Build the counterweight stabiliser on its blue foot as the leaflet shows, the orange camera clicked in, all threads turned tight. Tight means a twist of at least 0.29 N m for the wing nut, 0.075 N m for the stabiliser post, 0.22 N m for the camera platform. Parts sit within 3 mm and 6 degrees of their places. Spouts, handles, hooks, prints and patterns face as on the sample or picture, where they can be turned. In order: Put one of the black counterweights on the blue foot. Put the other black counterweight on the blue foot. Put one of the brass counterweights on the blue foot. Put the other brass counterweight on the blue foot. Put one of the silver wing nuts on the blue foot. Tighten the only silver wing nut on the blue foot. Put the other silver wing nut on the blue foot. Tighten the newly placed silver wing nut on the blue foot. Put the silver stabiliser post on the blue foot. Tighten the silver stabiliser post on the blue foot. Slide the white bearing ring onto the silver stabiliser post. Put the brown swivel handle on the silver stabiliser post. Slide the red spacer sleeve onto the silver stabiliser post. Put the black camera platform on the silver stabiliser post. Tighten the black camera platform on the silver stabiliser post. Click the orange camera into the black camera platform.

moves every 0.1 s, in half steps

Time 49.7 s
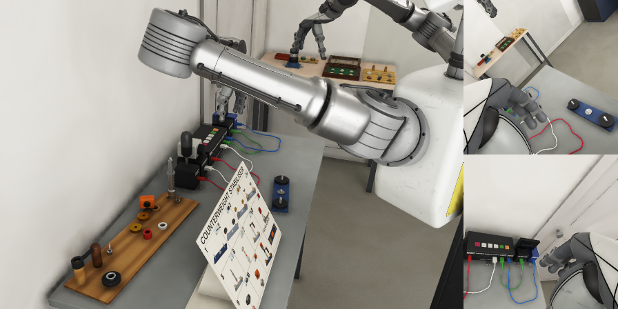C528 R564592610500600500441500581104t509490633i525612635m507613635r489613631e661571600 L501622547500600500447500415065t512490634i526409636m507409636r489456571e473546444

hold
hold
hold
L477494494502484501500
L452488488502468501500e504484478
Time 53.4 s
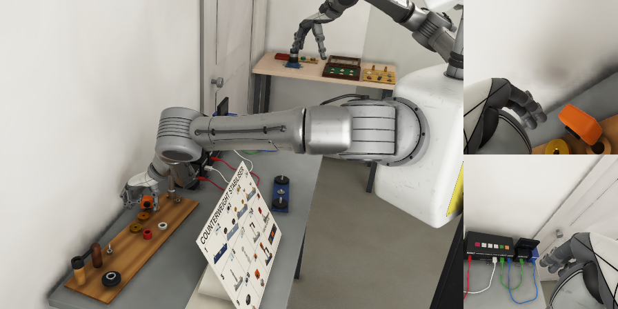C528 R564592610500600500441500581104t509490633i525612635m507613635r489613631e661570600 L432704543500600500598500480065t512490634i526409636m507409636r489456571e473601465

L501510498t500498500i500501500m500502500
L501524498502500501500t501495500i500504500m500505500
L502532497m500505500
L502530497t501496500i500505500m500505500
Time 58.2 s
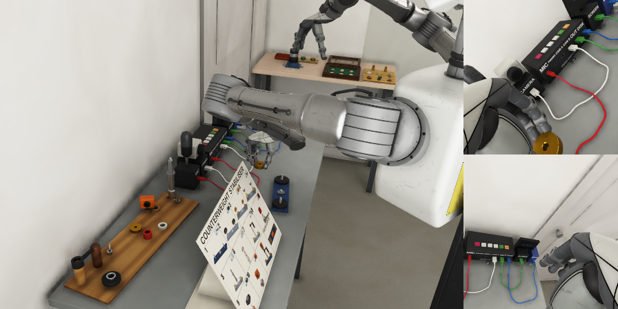C528 R564592610500600500441500581104t509490633i525612635m507613635r489613631e661570600 L530685585499600500579500439031t514476634i526430635m507429636r489453560e497595505

L589536547501512498500t500481496e571542552
L583544553501512498500t500481495i498509498e576546548
L575548557501512498500t500480495e582548544
L562548554502512501500t500481495e579548535
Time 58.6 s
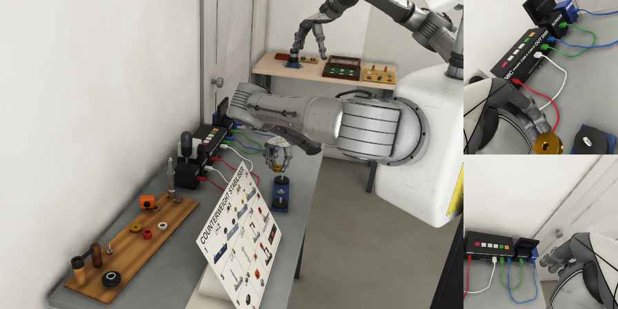C528 R564592610500600500441500581104t509490633i525612635m507613635r489613631e661570600 L547695597500600499573499432031t514476634i526429636m507429636r489453560e513603515

L548544550502512501500t500481495e571548524
L530534537503508500500t500481496e556536518
L517522525503504500500t500481496
L506510509503502500500t500481496
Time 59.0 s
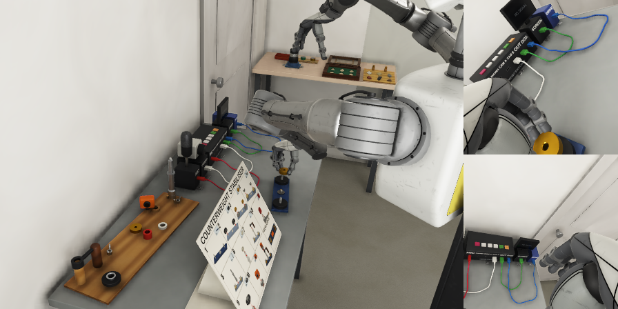C528 R564592610500600500441500581104t509490633i525612635m507613635r489613631e661570600 L553702604500600499570500429031t514476634i526429636m507429636r489453560e525610519

Lt500481495
Lt499481495
Lt499481495
Lt499481496i499510497
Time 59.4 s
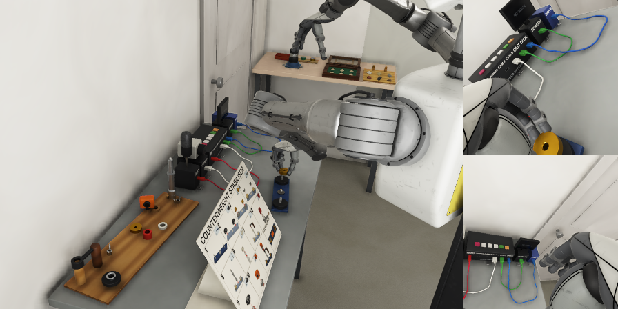C528 R564592610500600500441500581104t509490633i525612635m507613635r489613631e661570600 L553702604500600500570500428031t514476634i526429636m507429636r489453560e525611519

Lt499481496
Lt499481495
L498496496t499481495i498509497
Lt499481495
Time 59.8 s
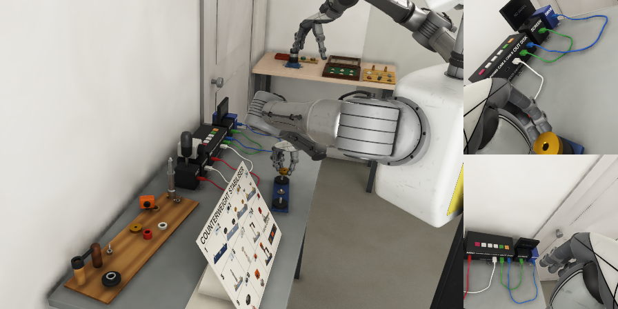C528 R564592610500600500441500581104t509490633i525612635m507613635r489613631e661570600 L553702604500600500570500428030t514476634i526429635m507429636r489453560e525611519

L498496496t499481495
Lt499481495
Lt499481496
L498498496t499481496
L494500495t499481496
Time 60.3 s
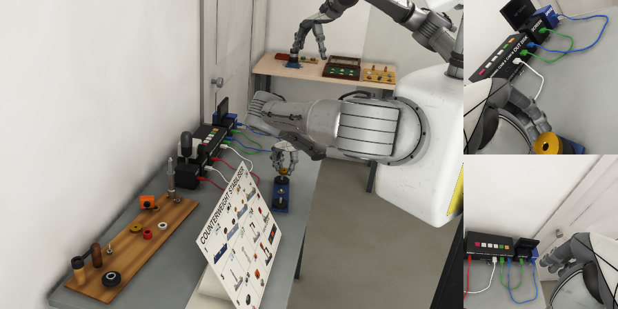C528 R564592610500600500441500581104t509490633i525612635m507613635r489613631e661570600 L552702604500600500570500428031t514476634i526429635m507429636r489453560e525611519

L489500495t499481495
L492502494t499481495
L496506495t499481495
L498510496t499481496
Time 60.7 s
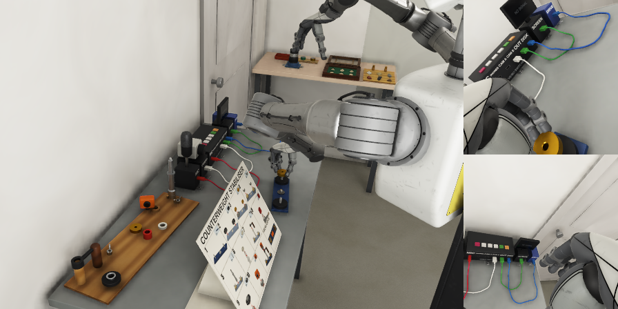C528 R564592610500600500441500581104t509490633i525612635m507613635r489613631e661570600 L551703604500600500570500428030t514476634i526429635m507429636r489453560e524611518

L500508497t499481496
L500508497t499481496
L500510497t499481495
L500510497t499480495
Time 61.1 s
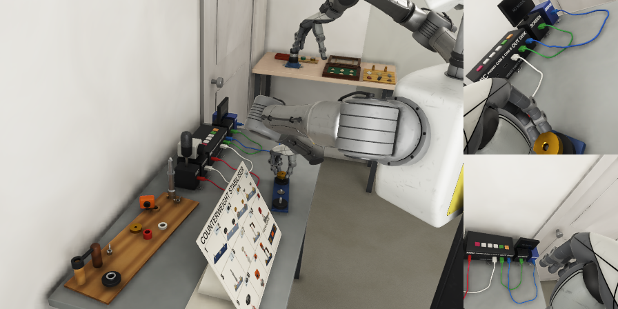C528 R564592610500600500441500581104t509490633i525612635m507613635r489613631e661570600 L551706604500600500570500428031t514476634i526430635m507429636r489453560e525613518

L500510497t499480495
L498508496t499481495
L498508496t499481495
L500508497t499481495
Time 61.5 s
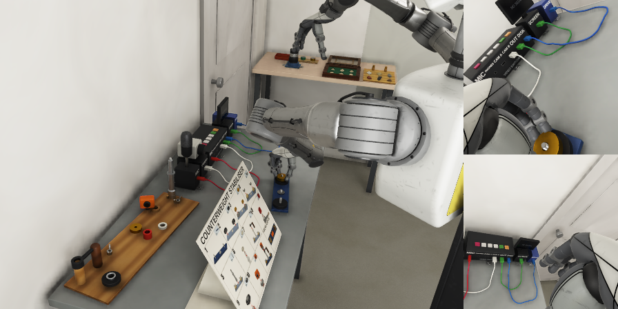C528 R564592610500600500441500581104t509490633i525612635m507613635r489613631e661570600 L551708604500600500570500428031t514476634i526430635m507429636r489453560e526615518

L500506497t499480495
Lt499480495m500508497
Lt499480495
Lt499480495
Lt499481496i498508498
Lt499491498i499504499m500504499
L500496497t500501500i501500500m500501500
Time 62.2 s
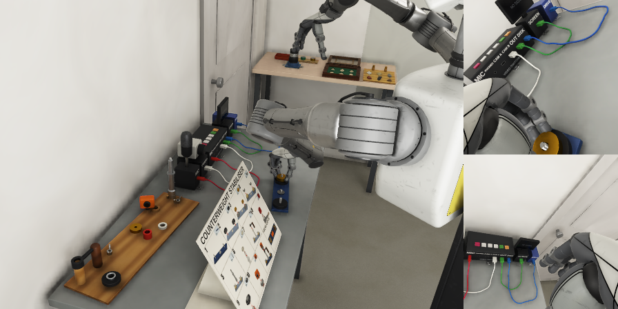C528 R564592610500600500441500581104t509490633i525612635m507613635r489613631e661570600 L551709604500600500570501428031t514477634i526429635m507429636r489453560e526616518

Li500499500m500499500
L500494497
L501482496t500499500i500499500m500499500e499486504
L501460496t500501500i500498500m500498500e491470509
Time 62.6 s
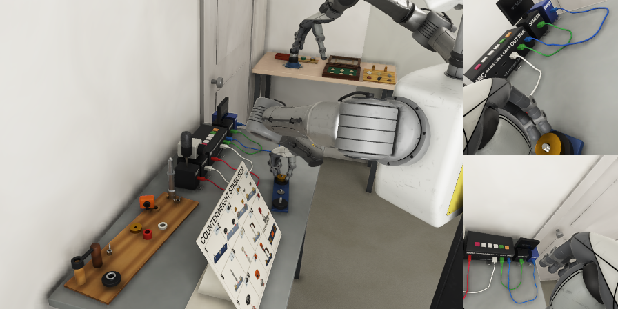C528 R564592610500600500441500581104t509490633i525612635m507613635r489613631e661570600 L551706604500600500570500428034t514478634i526428635m507428636r489453560e526615518

L491444491500502500500t499504500i500494500m500494500r500501501
L478436486500504500500t499507500i500489500m500489500r500502505
L464426481500506500500t499509500i499488500m500487500r500503507
L456414476500506500500i499490500m500490500r500502507e438434483
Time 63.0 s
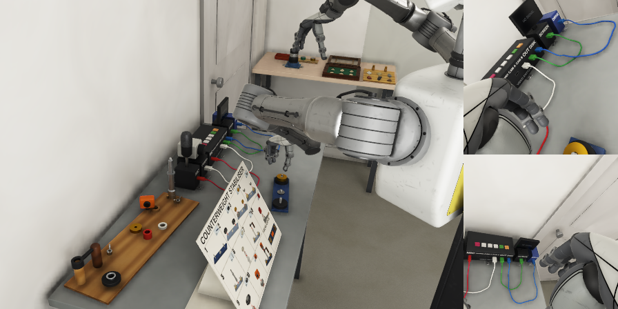C528 R564592610500600500441500580104t509490633i525612635m507613635r489613631e661570600 L546692602499600501568501426055t513486634i526416635m507415636r489456566e517605517

L450404474500506500500r500501505e436422479
L448402473497508500500t500500499r500500504e438422473
L447404471497510500500t500499500e440426467
L442404471498510499500e440426459
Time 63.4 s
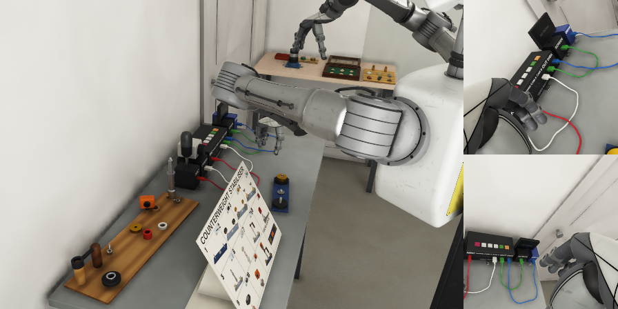C528 R564592610500600500441500581104t509490633i525612635m507613635r489613631e661570600 L536675597499600501564501423059t512487634i525412635m507412636r489456571e503589511

L438408470498508499500e444430455
L436412469498508499500t500499500e447432450
L432414468500510500500e451434445
L429418466500512500500
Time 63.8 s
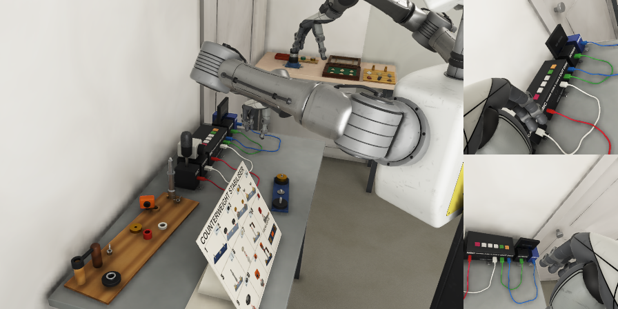C528 R564592610500600500441500580104t509490633i525612635m507613635r489613631e661571600 L521655590499600501557501418058t513487634i525412635m507412636r489456571e491574500

L426420466498512499500
L421426465498512499500
L417432465500512500500e465452433
L412438461500512500500
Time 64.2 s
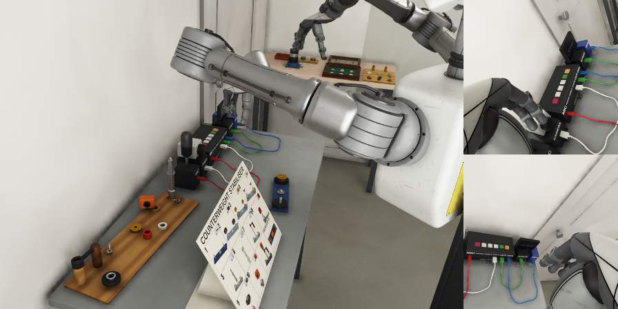C528 R564592610500600500441500580104t509490633i525612635m507613635r489613631e661571600 L505640584500600501550501413058t513486634i525412635m507412636r489456571e482563485

L409446459499514502500
L406458456497514500500
L403470457498514499500e478478435
L401480456500516500500
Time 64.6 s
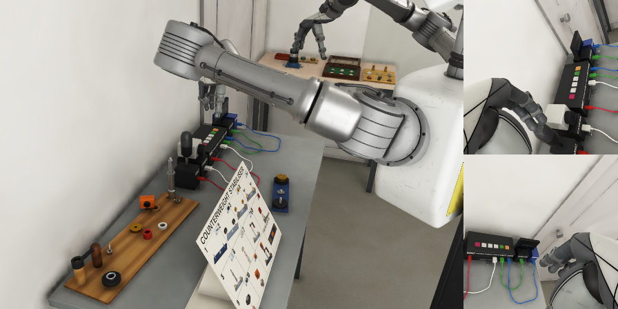C528 R564592610500600500441500580104t509490633i525612635m507613635r489613631e661570600 L485632575500600500540500408058t513486634i525412635m507412636r489456571e476556469

L400492455500516500500
L402506451500516500500
L405522451500516500500e488508459
L407536450500516500500e491510469
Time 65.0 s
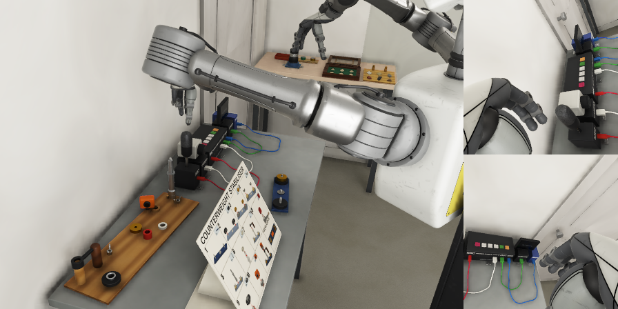C528 R564592610500600500441500581104t509490633i525612635m507613635r489613631e661571600 L464635566500600500529500404058t513486634i525412635m507412636r489456571e472556457

L413546450500516500500
L420556450500516500500
L427564450500516503500
L435572453500516503500
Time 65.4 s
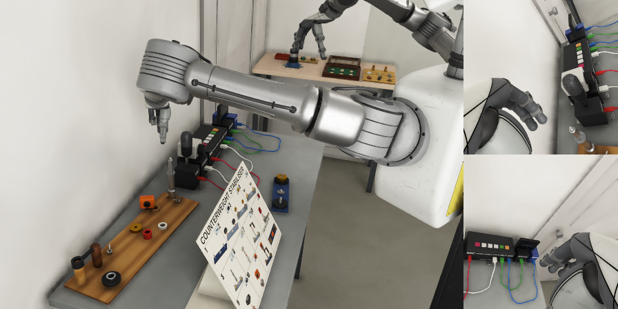C528 R564592610500600500441500581104t509490633i525612635m507613635r489613631e661570600 L447647556500600500517500402058t513486634i525412635m507412636r489456571e470561451

L441578452499514502500
L448582453500514500500
L456586451500514500500
L462590450499514502500
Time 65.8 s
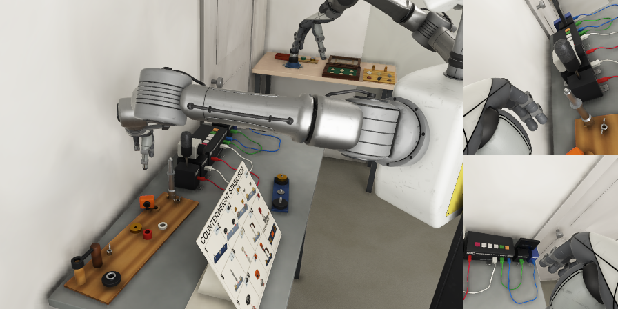C528 R564592610500600500441500581104t509490633i525612635m507613635r489613631e661570600 L436665546501600500507500400058t513486634i525412635m507412636r489456571e468573448

L466592451499514502500e498580499
L472594453502514501500e501582498
L477594454502512501500
L482596453499512502500
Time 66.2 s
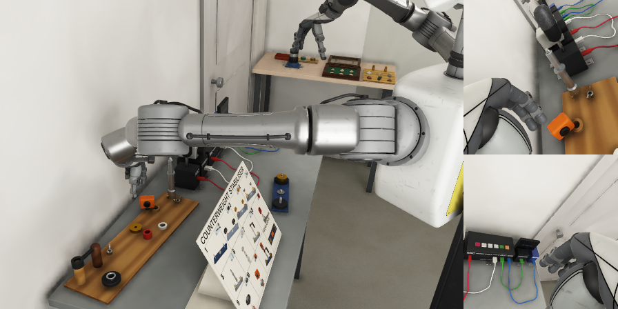C528 R564592610500600500441500580104t509490633i525612635m507613635r489613631e661570600 L430683537500600501499501400058t513486634i525412635m507412636r489456571e467590446

L488590455499512502500
L492582460499510502500
L495564466499508502500
L499544477
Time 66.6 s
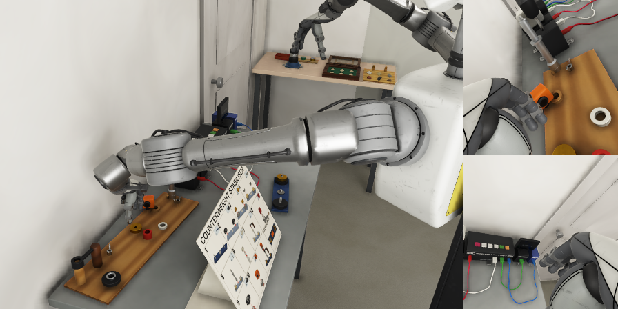C528 R564592610500600500441500581104t509490633i525612635m507613635r489613631e661570600 L428702528500600500491500400058t513486634i525412635m507412636r489456571e470605445

L501522486502502501500
L502506497502502501500
hold
hold
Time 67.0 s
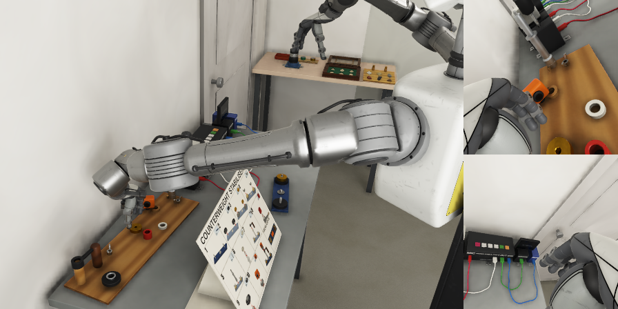C528 R564592610500600500441500581104t509490633i525612635m507613635r489613631e661570600 L427704528500600500490500400058t513486634i525412635m507412636r489456571e470608445

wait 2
L504496498
L506494499e500496510
L506494502
hold
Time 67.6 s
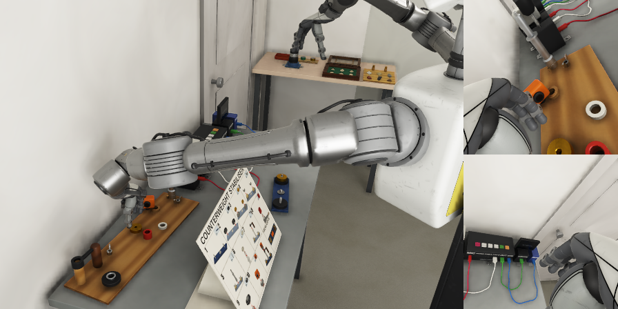C528 R564592610500600500441500581104t509490633i525612635m507613635r489613631e661570600 L428704528500600500490500400058t513486634i525412635m507412636r489456571e470607445

hold
hold
L505510496t500498500i500502500m500502500
L506524495498500499500t501495500i500505500m500506500
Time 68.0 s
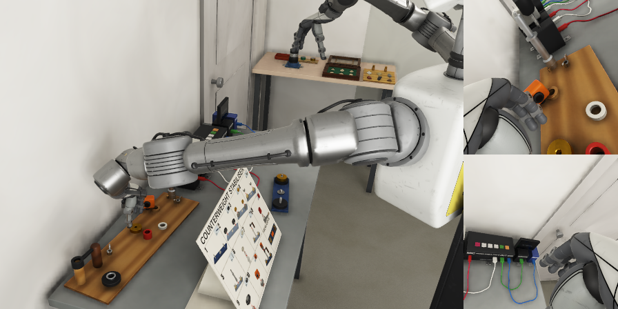C528 R564592610500600500441500581104t509490633i525612635m507613635r489613631e661570600 L428704528500600500490500400058t513486634i525412635m507412636r489456571e470607446

L505532496
L503532500t501496500i500505500m500506499
L503526500t501496500i500505500m500506500
L504516498i500505500m500505500
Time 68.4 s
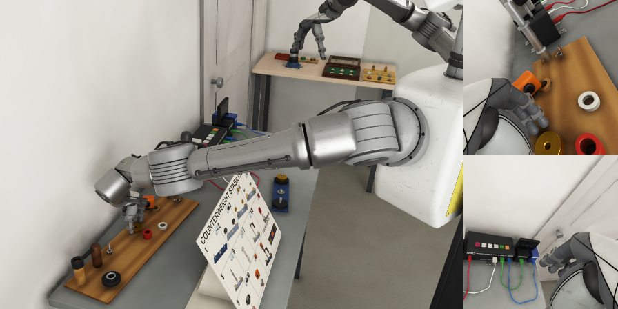C528 R564592610500600500441500581104t509490633i525612635m507613635r489613631e661570600 L428711528501600500490500400045t513481634i525419635m507420635r489456571e473613449

L504506498t501496500i500505500m500505500
Lt501496500i500505500m500506500
Li500505500
Lt501496500i500505500m500505500
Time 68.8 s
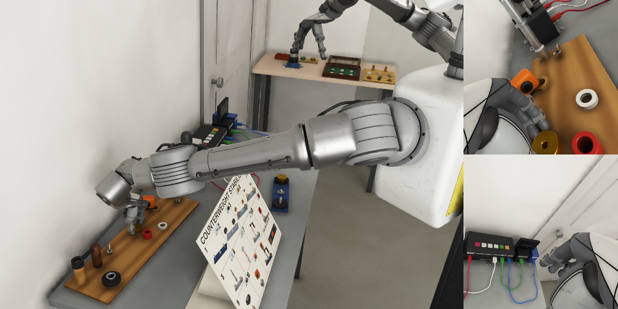C528 R564592610500600500441500581104t509490633i525612635m507613635r489613631e661570600 L428712528500600500490500400035t514477634i525425635m507426636r489456571e473614449

Lt500501500i500505500m500500499
Lt500499500i500501500m500502499
Lt501491499i500503499m500505499r500500499
Lt501483497i499506498m500508498r500500497
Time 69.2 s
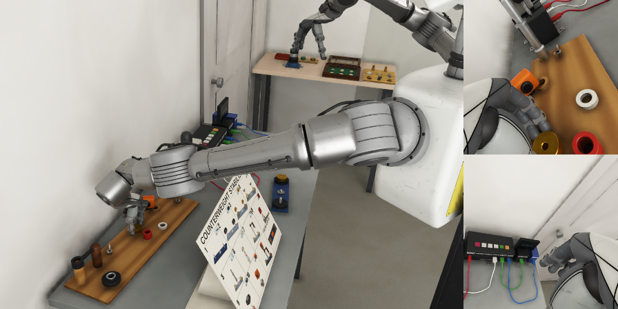C528 R564592610500600500441500581104t509490633i525612635m507613635r489613631e661570600 L428712528500600500490500400034t514477634i526427636m507427635r489456571e473614449

Lt502480495i499508497m499509497
Lt502481496i499508498r500500497
Lt502481496i499510498m499510497r500500497
Lt501484496i499509498m500509497r500500497
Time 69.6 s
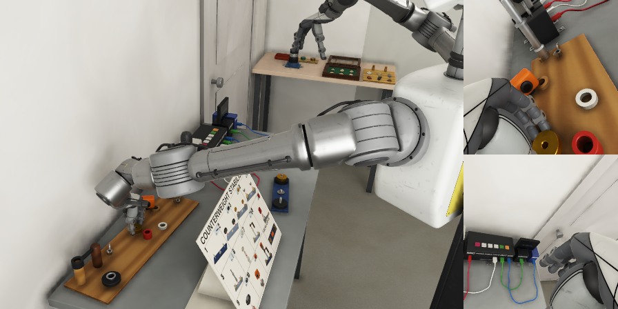C528 R564592610500600500441500581104t509490633i525612635m507613635r489613631e661570600 L428713528500600500490500400031t514475634i526427635m506428635r489456567e473614449

Lt501487497i499507498m500508498r500500497
Lt501486497m500507498r500499497
L504494498t501486497r500499497
L502482497t501486497r500499497
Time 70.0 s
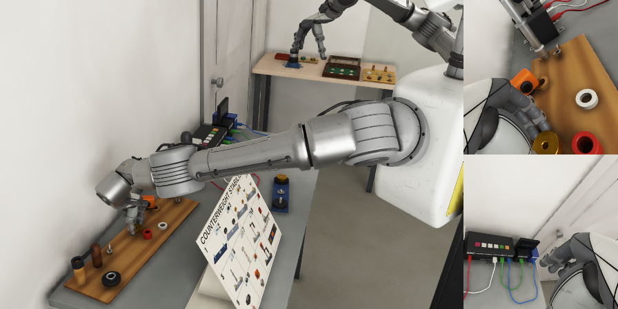C528 R564592610500600500441500581104t509490633i525612635m507613635r489613631e661570600 L428712528500600500490500400031t514476634i526428635m506428635r489455563e473614449

L506470499t501486497
L517466507500510500500t501486497r500499498
L533470519500520500500t501486497e499488519
L547470527500530500500t501484496i499507498m500508497r500499499e501490523
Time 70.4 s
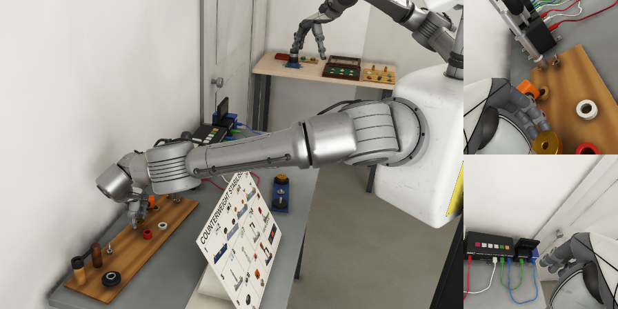C528 R564592610500600500441500581104t509490633i525612635m507613635r489613631e661570600 L431707529500600500483500401032t514476634i526428635m506428635r489454560e471610448

L557468534500534500500t501482496i499508498m500509497e501492526
L565466537498536499500t501480495i499509498m500510496e503494527
L566466538500538500500t501480495e504494532
L571466539500538500500t501480495e504494535
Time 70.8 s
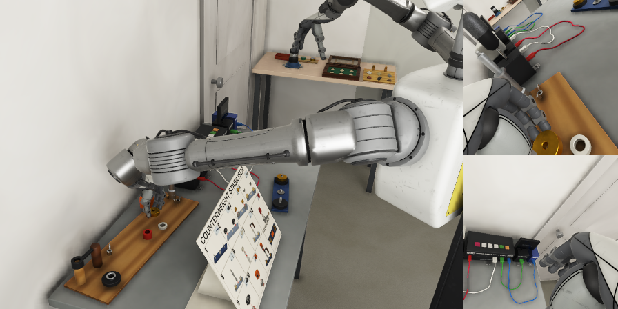C528 R564592610500600500441500581104t509490633i525612635m507613635r489613631e661570600 L442702536500600499462499408031t514475634i526428635m507428635r489454560e471607451

L575468539501538498500t501480496e506496539
L577468541501538498500t501480496e507496545
L578470539500538500500t501481496
L582472540498538499500t501480495
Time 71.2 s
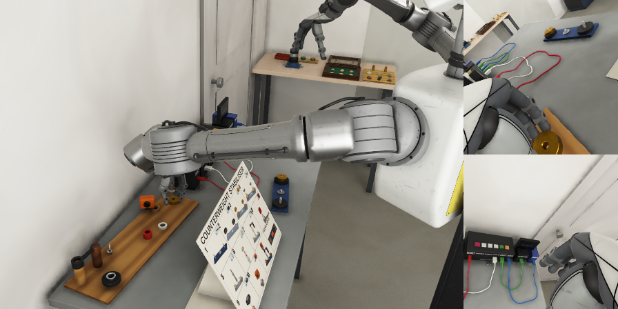C528 R564592610500600500441500581104t509490633i525612635m507613635r489613631e661570600 L459695545500600500435500424031t514475634i526428635m507428635r489454560e472605457

L587472540498536499500t501480495
L588472542500536500500t501480495
L592474540500538500500t501480495e518496557
L594478538500538500500t501480495e520496564
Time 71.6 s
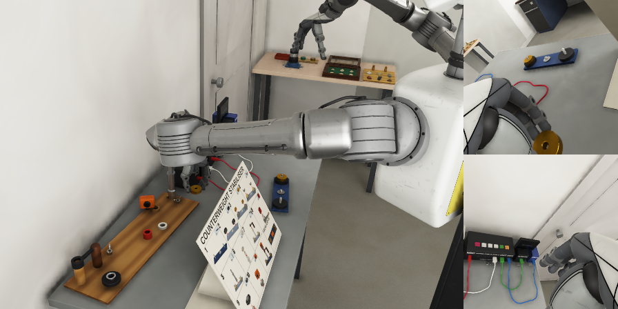C528 R564592610500600500441500581104t509490633i525612635m507613635r489613631e661570600 L477690554500600499417499444031t514475634i526428635m507428635r489454560e474604466

L595478539500538500500t501480495e525500565
L598482539501536498500t501480495e529506563
L602484537500536497500t501480495e534506566
L603486535500538500500t501480495e538506570
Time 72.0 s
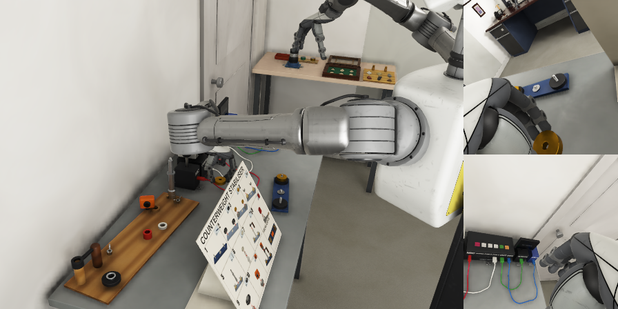C528 R564592610500600500441500581104t509490633i525612635m507613635r489613631e661570600 L497687563500600500405500468031t514475634i526428635m507428635r489454560e479603477

L604490533500538500500t501480495e543508570
L605494529500538500500t501480495e547510571
L606500525500536500500t501480495e550512568
L604506521500536500500t501480495e555516564
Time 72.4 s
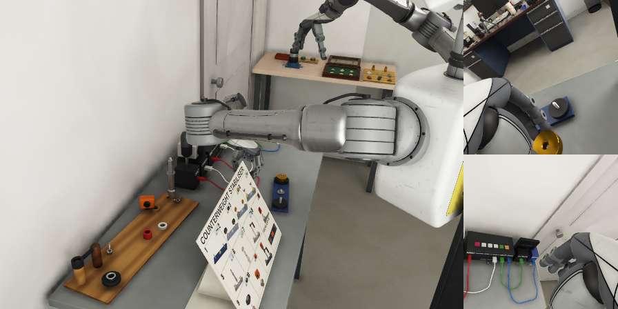C528 R564592610500600500441500581104t509490633i525612635m507613635r489613631e661570600 L518686569500600500400500495031t514475634i526428635m507428635r489454560e487604491

L604514513501538498500t501480495e559522562
L600526501501538498500t501480495
L589536490500536500500t501480495
L571546477500532500500t501480495
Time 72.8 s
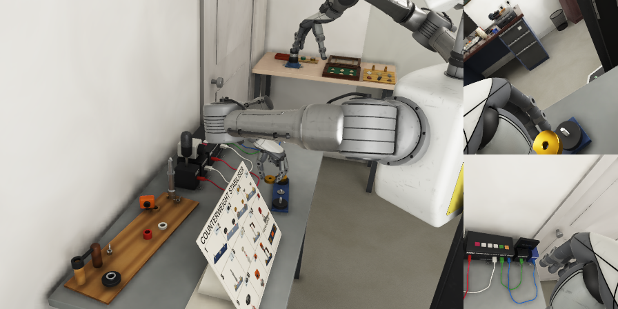C528 R564592610500600500441500581104t509490633i525612635m507613635r489613631e661570600 L539692571500600500403500522031t514475634i526428635m507428635r489454560e498609501

L552550466500526500500t501480495
L529542467500518500500t501480495
L513528475501512498500t501480495
L505514484t501480495
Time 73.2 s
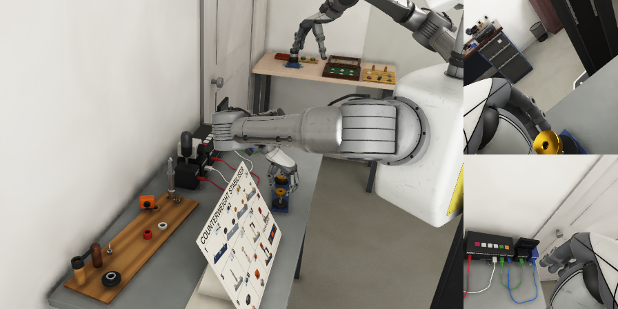C528 R564592610500600500441500581104t509490633i525612635m507613635r489613631e661570600 L546700566500600500407500536031t514475634i526428635m507428635r489454560e502615502

Lt501480495
Lt501480495
Lt501480495
Lt501480495
Lt501480495
L498498496t501480495
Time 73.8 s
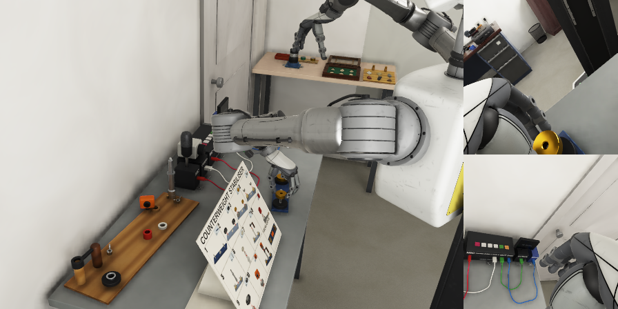C528 R564592610500600500441500581104t509490633i525612635m507613635r489613631e661570600 L547702565500600500407501537031t514475634i526428635m507428635r489454560e502616501

L496498495t501480495e504496508
Lt501480495
Lt501480495
L501498496t501480495
Lt501480495
L502498497t501480495
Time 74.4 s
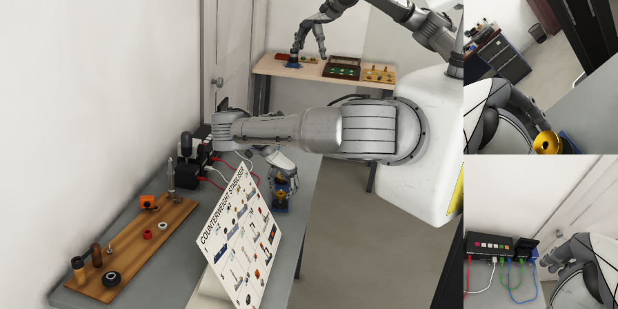C528 R564592610500600500441500581104t509490633i525612635m507613635r489613631e661570600 L546702564500600500407501537031t514475634i526428635m507428635r489454560e501615502

L506500499499500502500t501480495
L507502500t501480495
L506504499t501480495
L501506498502500501500t501480495
